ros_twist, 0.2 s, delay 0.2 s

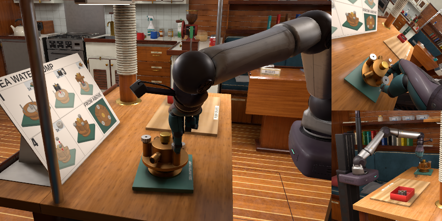R 478 376 112, 1 0 -100, 32 -95 1, 12, tips 15 29 124, 15 66 126, 6 45 63, -10 43 55, -22 42 51. Base. Camera 342 964 432, 25 -90 -36, -96 -27 1

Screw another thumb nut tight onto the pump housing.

twist: {linear: {x: 0.003, y: -0.003, z: 0.008}, angular: {x: 0.01, y: -0.02, z: 2.13}}
gripper: {position: 0.019}
thumb: {thumb_x: 0.000, thumb_y: 0.000, thumb_z: 0.000}
index: {index_x: 0.000, index_y: 0.000, index_z: 0.000}
middle: {middle_x: 0.000, middle_y: -0.005, middle_z: 0.037}
ring: {ring_x: 0.000, ring_y: -0.007, ring_z: 0.012}
little: {little_x: 0.005, little_y: -0.006, little_z: 0.026}
cmd_vel: {linear: {x: 0.000, y: 0.000}, angular: {z: 0.00}}
